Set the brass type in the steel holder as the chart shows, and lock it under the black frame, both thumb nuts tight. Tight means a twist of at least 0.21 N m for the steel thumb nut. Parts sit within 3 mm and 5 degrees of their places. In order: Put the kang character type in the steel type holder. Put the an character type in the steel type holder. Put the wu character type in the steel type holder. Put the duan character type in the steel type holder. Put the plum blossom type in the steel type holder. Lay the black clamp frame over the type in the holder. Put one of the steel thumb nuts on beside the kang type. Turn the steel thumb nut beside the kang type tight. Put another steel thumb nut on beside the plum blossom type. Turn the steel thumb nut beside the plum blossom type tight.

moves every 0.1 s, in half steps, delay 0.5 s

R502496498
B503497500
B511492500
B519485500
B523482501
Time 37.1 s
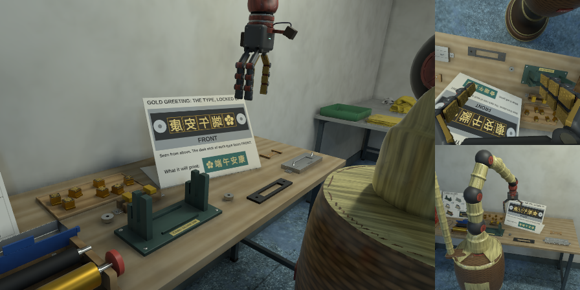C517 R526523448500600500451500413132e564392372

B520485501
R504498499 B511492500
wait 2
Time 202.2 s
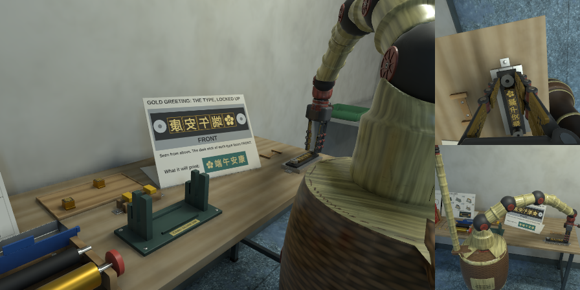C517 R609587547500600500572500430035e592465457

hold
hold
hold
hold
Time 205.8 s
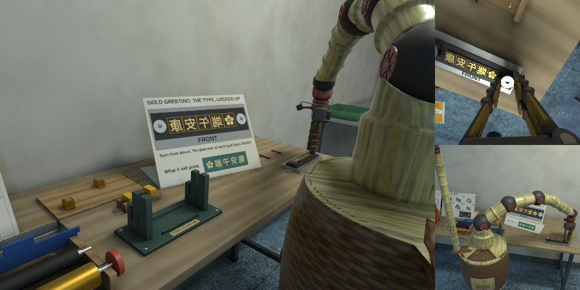C517 R609587548500600500546500589027e593465457

R498496492498546502500
R498494492498514502500
hold
hold
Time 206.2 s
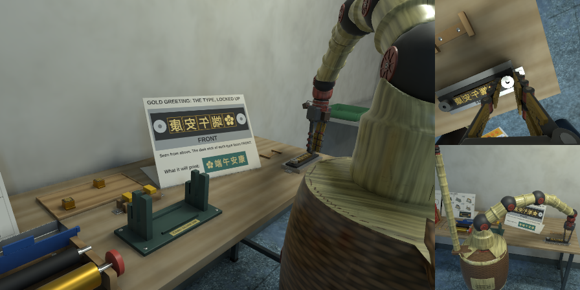C517 R609587548500600501593499537027e593464457

R498494492498498500510
R498494492498498500508
hold
hold
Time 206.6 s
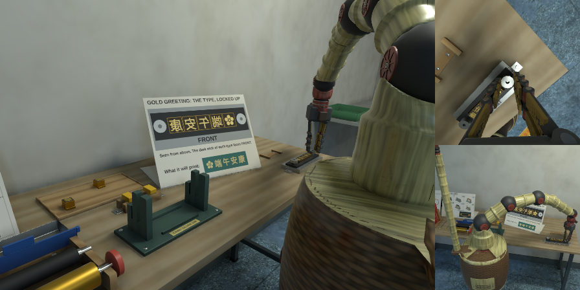C517 R609587548500600501600500506027e592464457

hold
R500500498
R500498498500476502500
R500496498500434500500
R502494498502400500500
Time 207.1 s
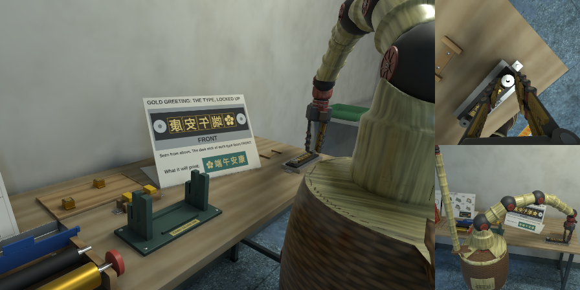C517 R609587547500600500600500506036e592464457

R501496496502388500500
R501496496500388500500
R501496496500388500500
R500496498500386500500
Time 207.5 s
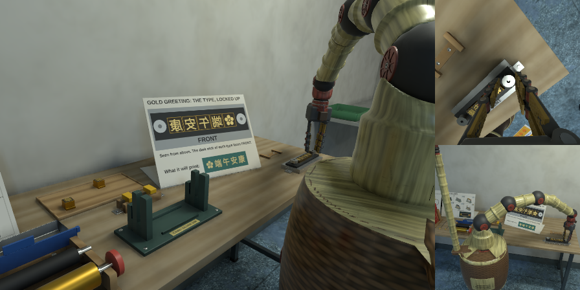C517 R609587547500600500596500527035e592465457

R502496498500386500500
R499494496500388500500
R501494496502388500500
R499496496502388502500
